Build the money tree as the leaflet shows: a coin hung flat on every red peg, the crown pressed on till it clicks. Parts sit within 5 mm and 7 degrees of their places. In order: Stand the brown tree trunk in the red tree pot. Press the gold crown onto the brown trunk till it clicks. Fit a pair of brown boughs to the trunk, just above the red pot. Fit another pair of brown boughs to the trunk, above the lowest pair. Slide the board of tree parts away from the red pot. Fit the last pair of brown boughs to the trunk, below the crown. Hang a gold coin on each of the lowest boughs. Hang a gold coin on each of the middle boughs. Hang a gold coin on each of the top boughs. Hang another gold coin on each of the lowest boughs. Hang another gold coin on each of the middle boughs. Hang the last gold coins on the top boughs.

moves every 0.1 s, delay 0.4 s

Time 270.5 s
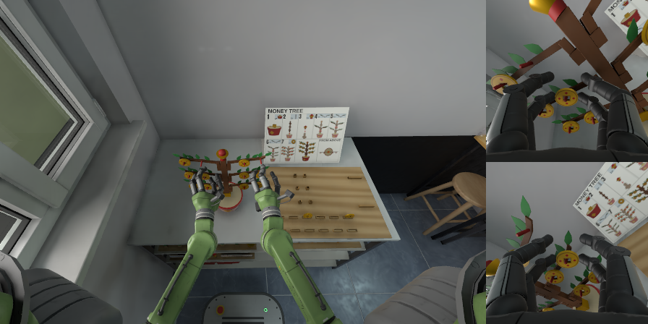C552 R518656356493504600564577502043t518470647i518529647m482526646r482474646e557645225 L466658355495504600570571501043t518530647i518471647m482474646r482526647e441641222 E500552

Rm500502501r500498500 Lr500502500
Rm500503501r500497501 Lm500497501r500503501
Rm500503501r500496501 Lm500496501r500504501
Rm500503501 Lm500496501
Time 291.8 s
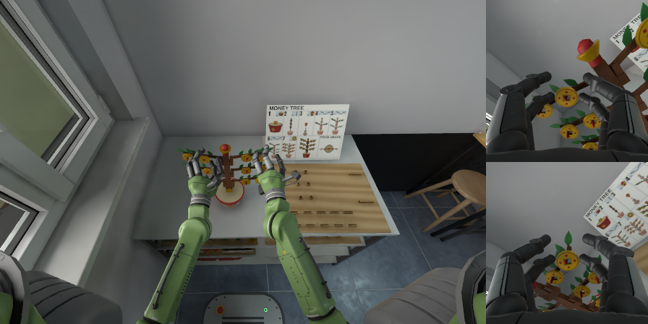C552 R520636361494502600564576502048t518468647i518532647m482529646r482471646e554643228 L467638360503494600573569502048t518532647i518468647m482472645r482528645e443637224 E500552

R499501480501500500500t500505500i500495500r500504500 L499500484t500495500i500505500m500504500r500496500
R498501482502501499500t500505500i500495500m500495500r500504500 L499502485500499500500t500495500i500505500m500504500r500496500
R496503489503501499500t500505500i500495500m500495500r500504500 L498502490t500495500i500505500m500504500r500496500
R495504495503501499500t500505500i500495500m500495500r500504500 L497503495500499500500t500495500i500505500m500504500r500496500
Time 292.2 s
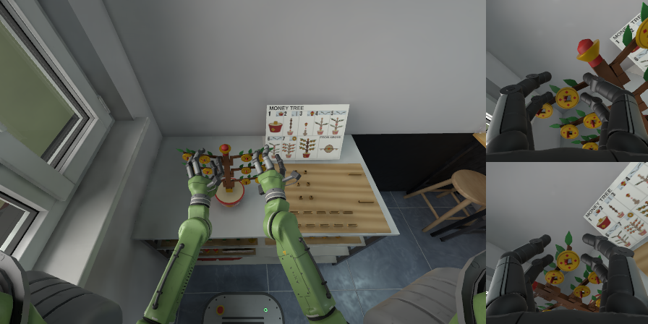C552 R520636361494502600564577502047t518469647i518532647m482531646r482469646e554643228 L467638360503494600573569502047t518531647i518468647m482469646r482531646e443637224 E500552

R495504498503501499500t500505500i500495500m500495500r500504500 L496504498500498499500t500495500i500505500m500504500r500496500
R496503500502501499500t500505500i500495500m500495500r500504500 L497504500t500495500i500505500m500504500r500496500
R497504500502501499500t500505500i500495500m500495500r500504500 L498504500t500495500i500505500m500504500r500496500
R497503499502501499500t500505500i500495500m500495500r500504500 L498503499500499500500t500495500i500505500m500504500r500496500
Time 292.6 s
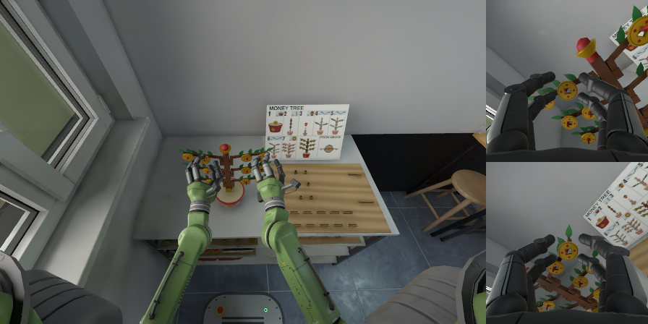C552 R519637355495499600565576503034t518475647i518525647m482524646r482474646e557643225 L467639355501494600573568503034t518524647i518475647m482474646r482526646e441637220 E500552

R497502499502501499500t500505500i500495500m500495500r500504500 L498502499t500495500i500505500m500504500r500496500
R497501500t500505500i500495500m500495500r500504500 L498502500500499500500t500495500i500505500m500504500r500496500
R498502501501500500500t500505500i500495500m500495500r500504500 L498502501t500495500i500505500m500504500r500496500
R498502502501500500500t500504500i500495500m500495500r500504500 L499501501i500505500m500504500r500496500
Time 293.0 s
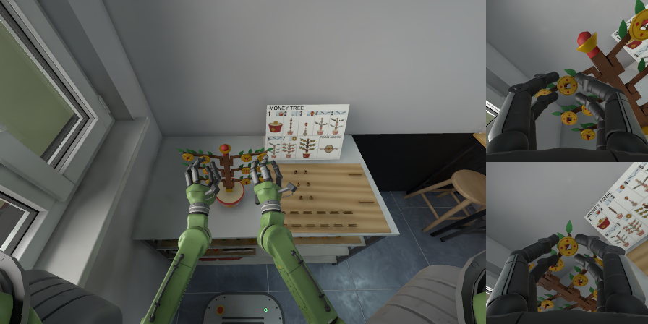C552 R518638354497496600566575505022t518482647i518519647m482519646r482478646e558644225 L466641354500494600573568504021t518518647i518481647m482479646r482521646e441638219 E500552

R499501502i500496500r500504500 L499500502i500504500m500504500r500496500
R499500502r500504500 L499500502m500504500r500496500
R500500502r500504500 L500500502m500504500r500496500
R500499503r500502500 L501500503t500498500i500503499m500502500r500499500
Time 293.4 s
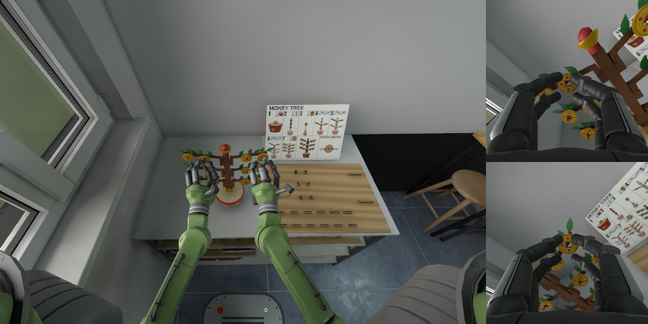C552 R516639355498494600567574506009t518488647i518514647m482513647r482483646e558645226 L465641355498494600573568505009t518512647i518486647m482483646r482517646e441638219 E500552

R500500504r500503500 L500499504t500493497i500511495m500509496r500492496
R500500505 L500500504t500499500i500502500m500501500r500499500
R500500505 L500501503t500502501i500497501m500500501r500500501
R500500505 L500501503
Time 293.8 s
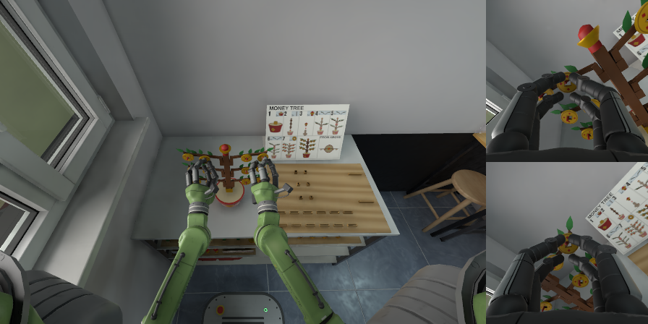C552 R516640356498493600567574506004t518491647i518510647m482510647r482487646e557645227 L464642355498494600573568505004t518510647i518490647m482487646r482513646e442638220 E500552

R500500504 L500500503t500501500r500500501
R500500503
R500500499 L500499498
R501500487 L500499487
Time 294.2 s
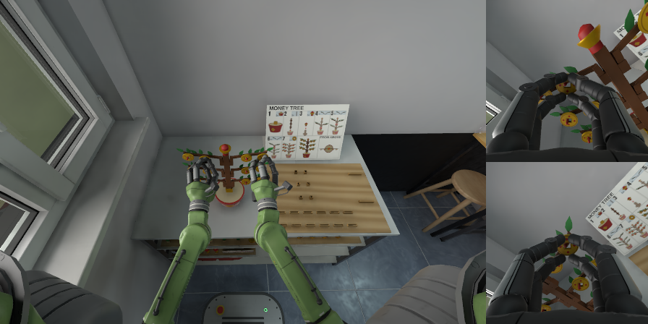C552 R516640358498493600567574506003t518491647i518510647m482509646r482490646e556645229 L464642357498494600573568505000t518508646i518493646m482492645r482509645e442639222 E500552

R500500477 L500500477
R496503478 L497504479
R491507486 L492507487
R489510494 L490511494
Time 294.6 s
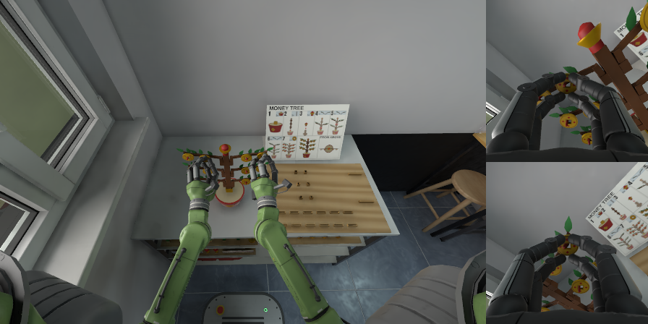C552 R516640359498493600567574506003t518491647i518510647m482509646r482491646e555646230 L464642358498494600573568505003t518509646i518490646m482490646r482510647e443639222 E500552

R489510500 L490511499
R493506501 L494507501
hold
hold
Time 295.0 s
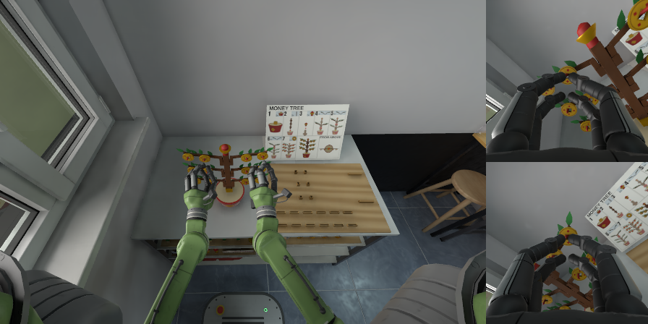C552 R515641352498494600567574506003t518491647i518510647m482509646r482491646e559645226 L463643351498494600573568505003t518509646i518490646m482490646r482509647e440638216 E500552

hold
hold
hold
R500500494t500494500i500505500m500506500r500494500 L500500494t500506500i500494500m500494500r500506500
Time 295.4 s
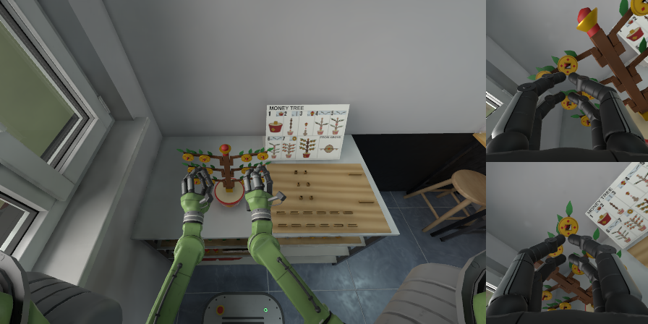C552 R511644351498493600567574506003t518491647i518510647m482509646r482491646e559645227 L460647350498494600573568505003t518509646i518490646m482490646r482509647e441639214 E500552

R500500487t500489500i500511500m500511500r500489500 L500500486t500512500i500489500m500489500r500511500
R500500477t500484500i500516500m500516500r500484500 L500499476t500516500i500484500m500484500r500516500
R501500469t500483500i500518500m500518500r500482500 L501499470t500517500i500482500m500482500r500518500
R501499467t500487500i500514500m500514500r500486500 L501500467t500512500i500486500m500486500r500514500
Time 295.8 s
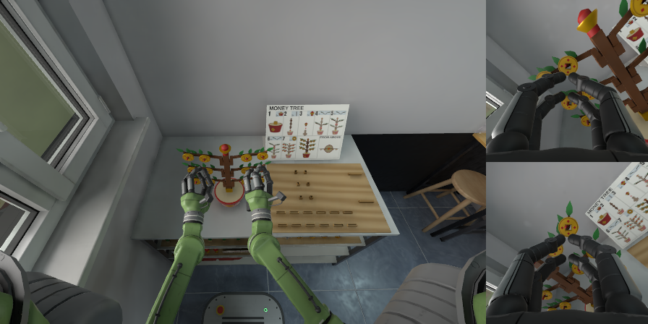C552 R511644351498493600567574506003t518491647i518510647m482509646r482491646e559645228 L460647350498494600573568505003t518509646i518490646m482490646r482509647e441639215 E500552

R501499470t500493500 L501500470
R500499478 L501500478
R500500486 L500499486
R500500494 L500500494
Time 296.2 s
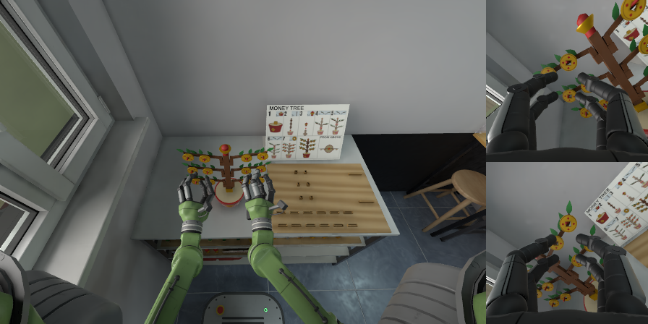C552 R511644342498494600567574506035t518474647i518525647m482525647r482475646e566643224 L460647341498495600573568505035t518526647i518475646m482475647r482525647e437636207 E500552

hold
hold
R500500500
hold
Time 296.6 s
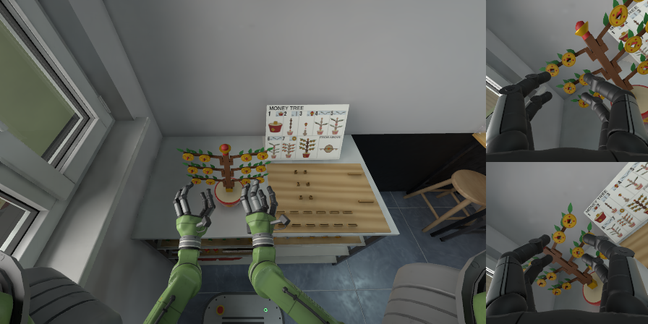C552 R512644333498494600567574506050t518467647i518533647m482533647r482467646e573641223 L460647332498495600573568505049t518533647i518467646m482467647r482533647e429632202 E500552

hold
hold
L501501500
hold
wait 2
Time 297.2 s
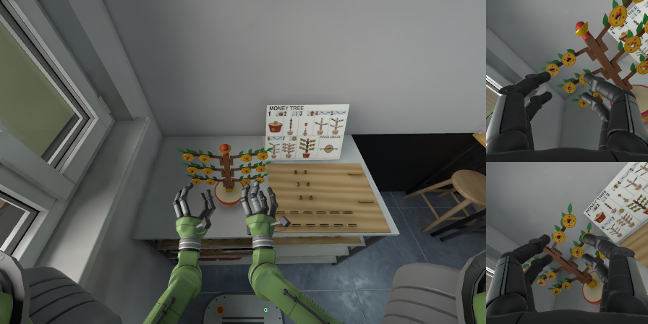C552 R512644332498493600567574506050t518467647i518533647m482533647r482467646e574641223 L460647331498494600573568505050t518533647i518467646m482467647r482533647e429631202 E500552

L500499500
hold
hold
hold
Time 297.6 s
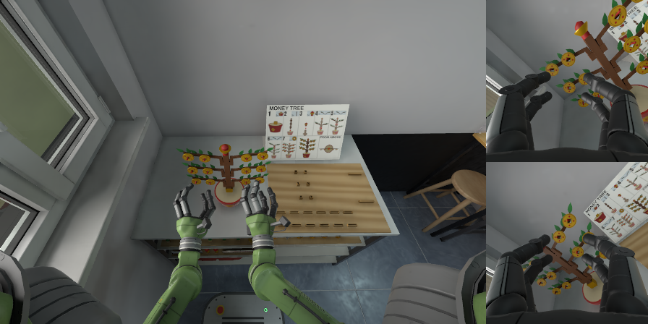C552 R512644332498493600567574506050t518467647i518533647m482533647r482467646e574641223 L461647331498494600573568505050t518533647i518467646m482467647r482533647e429632202 E500552

hold
hold
hold
hold
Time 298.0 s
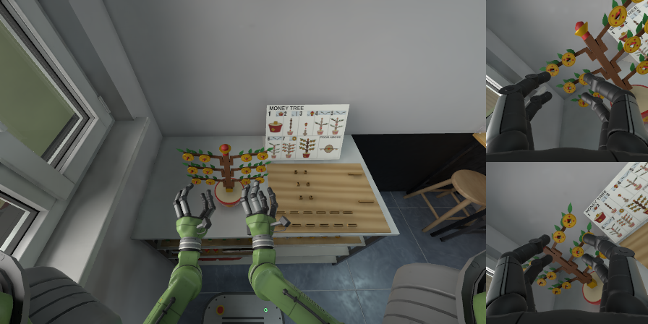C552 R512644332498493600567574506050t518467647i518533647m482533647r482467646e574641223 L461647331498494600573568505050t518533647i518467646m482467647r482533647e429631202 E500552

hold
hold
hold
hold
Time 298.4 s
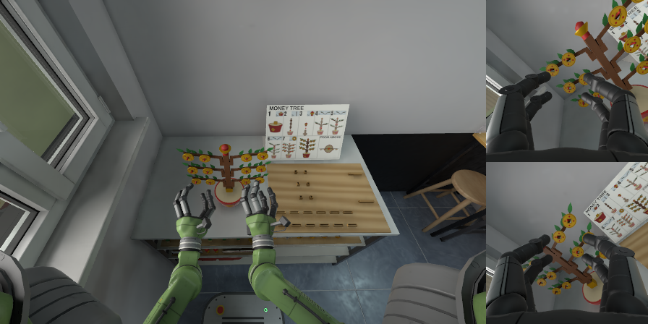C552 R512644332498493600567574506050t518467647i518533647m482533647r482467646e574641223 L461647331498494600573568505050t518533647i518467646m482467647r482533647e429631202 E500552

done
